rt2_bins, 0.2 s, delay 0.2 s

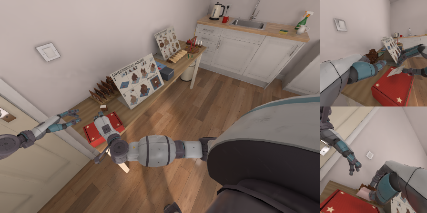R 647 9 930, 80 2 -60, 60 -6 80, 15, tips 21 41 153, 30 76 154, 5 76 154. L 702 150 922, -3 -52 -85, -82 50 -27, 39, tips 89 -87 124, 30 -158 137, 4 -135 156. Base. Camera 135 -46 1508, 53 -38 -76, -58 -81 0

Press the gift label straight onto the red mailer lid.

0 128 128 128 128 128 128 221 128 128 128 128 128 128 128 128 128 128 128 128 128 128 128 203 130 135 133 124 145 143 127 144 139 128 128 128
